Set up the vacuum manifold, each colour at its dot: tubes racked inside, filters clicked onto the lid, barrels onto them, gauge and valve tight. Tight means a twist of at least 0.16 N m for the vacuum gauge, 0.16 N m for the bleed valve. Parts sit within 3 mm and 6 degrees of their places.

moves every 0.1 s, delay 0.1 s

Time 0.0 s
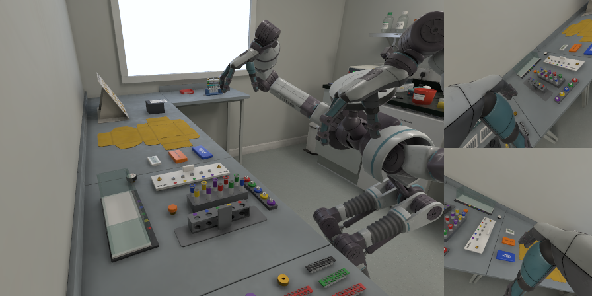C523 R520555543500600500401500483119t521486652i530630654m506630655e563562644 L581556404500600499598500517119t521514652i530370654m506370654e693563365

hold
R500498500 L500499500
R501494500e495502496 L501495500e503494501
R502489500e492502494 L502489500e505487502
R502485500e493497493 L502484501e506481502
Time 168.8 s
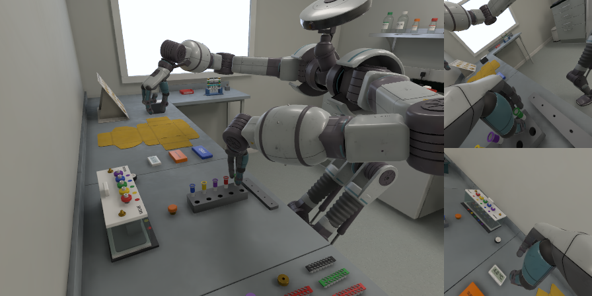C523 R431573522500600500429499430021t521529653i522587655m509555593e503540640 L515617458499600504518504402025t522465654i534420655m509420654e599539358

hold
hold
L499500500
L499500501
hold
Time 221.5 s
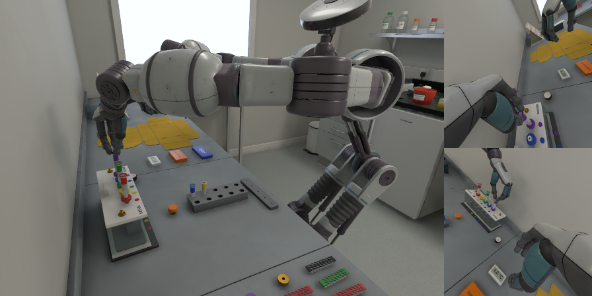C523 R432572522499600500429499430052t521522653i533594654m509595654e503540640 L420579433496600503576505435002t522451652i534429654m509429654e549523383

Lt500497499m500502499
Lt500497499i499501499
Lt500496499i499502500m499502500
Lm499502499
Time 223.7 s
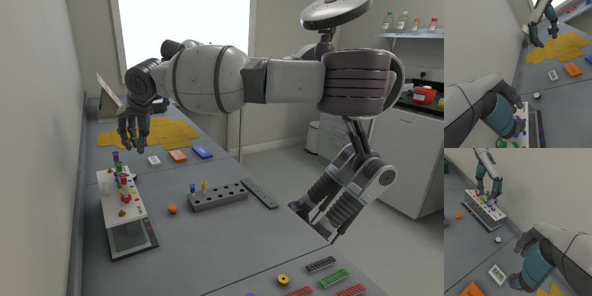C523 R432573522500600500429499430052t521522653i533594654m509595654e503540640 L438579436495600502576505435024t521464653i534420654m509420654e561520374

L545526509e532506482
L546526508
L545524508
L545527508
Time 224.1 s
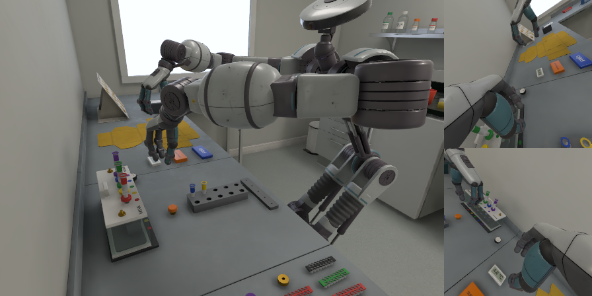C523 R431572523500600500429499430052t521522653i533594654m509595654e503540640 L457590439495600502577505436024t521464653i534420654m509420654e575523367

L545527508e530509488
L545526508e531508488
L544525508e529509490
L538523507
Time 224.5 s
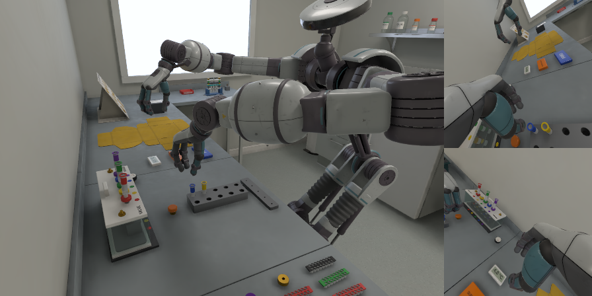C523 R431573522500600500429499430052t521522653i533594654m509595654e503540640 L476601443495600502577505436024t521464653i534420654m509420654e588528361

L529519505
L516511503
L505505501
hold
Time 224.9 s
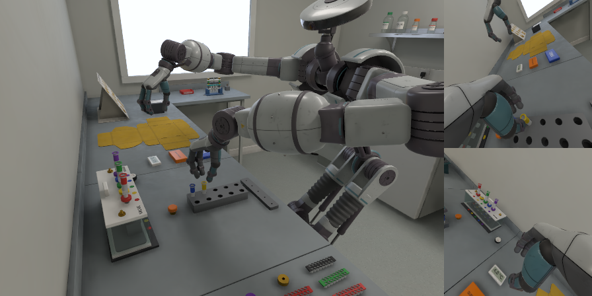C523 R432572522499600500429499430052t521522653i533594654m509595654e503540640 L487608445495600503577505436024t521464653i534420654m509420654e597532358

hold
L499508500
L499517500
L500521500501501500500
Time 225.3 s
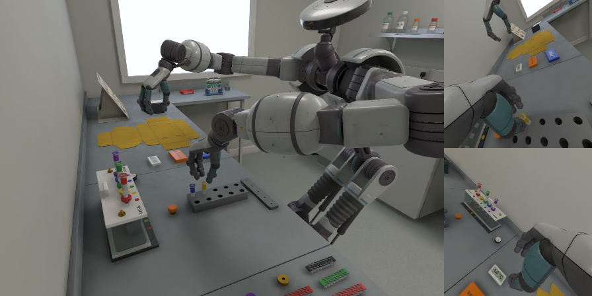C523 R432573523499600500429499430052t521522653i533594654m509595654e503540640 L487610445496600503577505436024t521464653i534420654m509420654e596532359

L500519500
L500512500500500500500
Le497497501
hold
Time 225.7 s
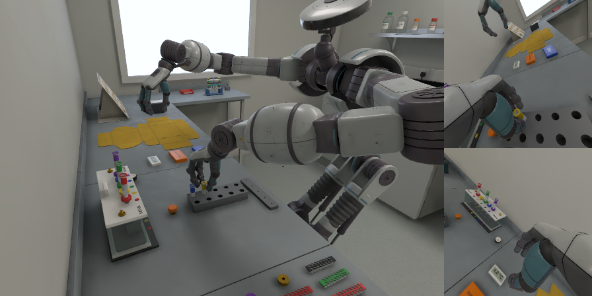C523 R431573522500600500429499430052t521522653i533594654m509595654e503540640 L487617445496600503576505435024t521464653i534420654m509420654e595534359

hold
Lt500499500i500501500m500501500
Lt500496500i500504500m500505500
hold
Lt500496500i500505500m500505500
